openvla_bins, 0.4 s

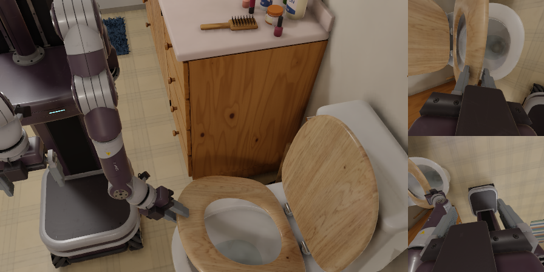R -361 101 766, -1 64 77, -97 18 -16, 94. L -71 236 1071, 66 49 57, -75 51 43, 31. Camera 1604, 1 -64 -77

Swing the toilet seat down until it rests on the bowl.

128 128 128 128 128 128 255 107 178 180 137 132 128 97
